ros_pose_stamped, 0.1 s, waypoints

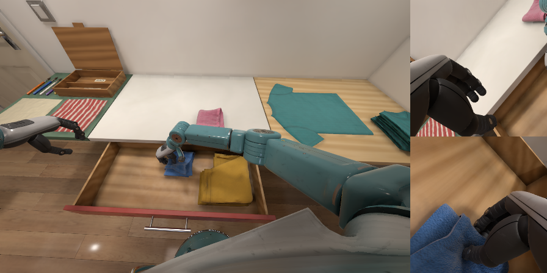R 515 48 20, -4 -12 -99, 32 94 -13, 16, tips 15 29 125, 21 60 125, 4 60 125. L 508 285 285, 14 -9 -99, -83 54 -17, 33, tips 15 -23 124, 21 -71 126, 4 -71 126. Base. Head -17 52. Camera 166 -22 620, 59 -18 -79, -29 -96 0
right_pose: {position: {x: 0.5147, y: 0.0478, z: 0.0202}, orientation: {x: -0.163, y: -0.985, z: 0.062, w: 0.012}}
right_gripper: {position: 0.0162}
right_thumb: {thumb_x: 0.0148, thumb_y: 0.0291, thumb_z: 0.1255}
right_index: {index_x: 0.0209, index_y: 0.0603, index_z: 0.1247}
right_middle: {middle_x: 0.0043, middle_y: 0.0602, middle_z: 0.1249}
left_pose: {position: {x: 0.5079, y: 0.2853, z: 0.2848}, orientation: {x: -0.475, y: 0.876, z: -0.075, w: 0.041}}
left_gripper: {position: 0.0335}
left_thumb: {thumb_x: 0.0146, thumb_y: -0.0229, thumb_z: 0.1242}
left_index: {index_x: 0.0213, index_y: -0.0714, index_z: 0.1258}
left_middle: {middle_x: 0.0039, middle_y: -0.0712, middle_z: 0.1257}
base: {forward: 0.0000, left: 0.0000, turn_left: 0.000}
head: {pan: -0.298, tilt: 0.907}

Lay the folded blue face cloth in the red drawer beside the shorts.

right_pose: {position: {x: 0.5160, y: 0.0521, z: 0.0231}, orientation: {x: -0.163, y: -0.985, z: 0.055, w: 0.012}}
right_gripper: {position: 0.0199}
right_thumb: {thumb_x: 0.0138, thumb_y: 0.0291, thumb_z: 0.1235}
right_index: {index_x: 0.0209, index_y: 0.0673, index_z: 0.1257}
right_middle: {middle_x: 0.0043, middle_y: 0.0672, middle_z: 0.1259}
left_pose: {position: {x: 0.5079, y: 0.2857, z: 0.2844}, orientation: {x: -0.474, y: 0.877, z: -0.074, w: 0.041}}
left_gripper: {position: 0.0333}
left_thumb: {thumb_x: 0.0148, thumb_y: -0.0233, thumb_z: 0.1243}
left_index: {index_x: 0.0213, index_y: -0.0710, index_z: 0.1257}
left_middle: {middle_x: 0.0039, middle_y: -0.0709, middle_z: 0.1256}
base: {forward: 0.0000, left: -0.0002, turn_left: 0.000}
head: {pan: -0.297, tilt: 0.907}
